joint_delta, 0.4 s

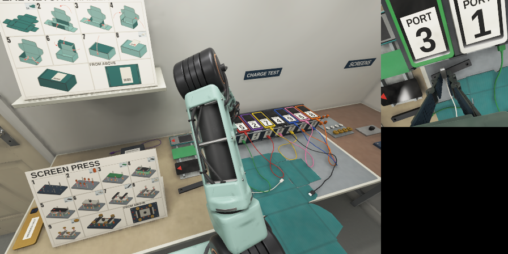R joints -8 44 -39 104 38 45 -50, 488 -180 62, 0 0 -100, -1 -100 0, 15. Torso joints 374. Base. Camera 2 114 699, 73 -19 -65, -25 -97 0

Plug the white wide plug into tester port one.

R503523507451494524519486 B500500500
